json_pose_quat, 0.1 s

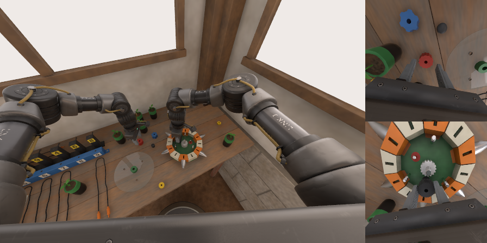R 520 1 907, 0 0 -100, -96 27 0, 38. L 537 250 880, 0 0 -100, -99 11 0, 50. Base. Head -3 50. Camera 127 -4 1522, 64 -3 -77, -5 -100 0
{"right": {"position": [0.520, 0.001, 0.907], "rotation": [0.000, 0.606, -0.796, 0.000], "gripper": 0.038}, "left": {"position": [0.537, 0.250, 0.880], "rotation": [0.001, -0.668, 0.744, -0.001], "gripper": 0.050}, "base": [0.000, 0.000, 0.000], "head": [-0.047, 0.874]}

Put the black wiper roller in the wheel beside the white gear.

{"right": {"position": [0.520, 0.001, 0.905], "gripper": 0.029}, "left": {"position": [0.537, 0.250, 0.877], "rotation": [0.001, -0.672, 0.741, -0.001]}, "head": [-0.046, 0.873]}
